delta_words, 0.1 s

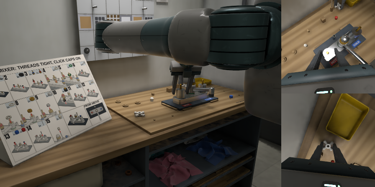R 270 372 1389, 0 100 0, 79 0 -61, 41. L 188 318 1073, -4 88 47, 100 0 8, 55. Base. Camera 398, 0 29 96, 100 0 0

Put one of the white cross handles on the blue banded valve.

R away 1 tipaway 0 close 10 B500500500
